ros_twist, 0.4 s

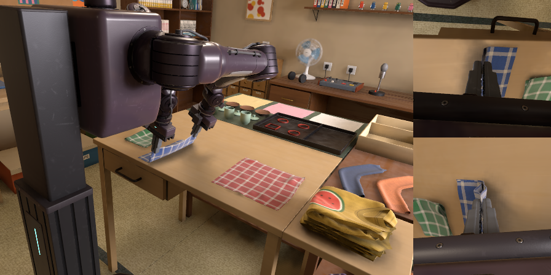R 530 87 844, 4 43 -90, 1 -90 -43, 3. L 307 89 843, 0 23 -97, 0 97 23, 3. Base. Camera -388 -655 1332, 74 55 -39, 61 -79 6

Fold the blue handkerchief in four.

right_twist: {linear: {x: -0.007, y: -0.049, z: -0.043}, angular: {x: -0.05, y: 0.05, z: 0.01}}
right_gripper: {position: 0.000}
left_twist: {linear: {x: -0.008, y: -0.051, z: -0.043}, angular: {x: 0.06, y: 0.01, z: 0.00}}
left_gripper: {position: 0.000}
cmd_vel: {linear: {x: 0.000, y: 0.000}, angular: {z: 0.000}}
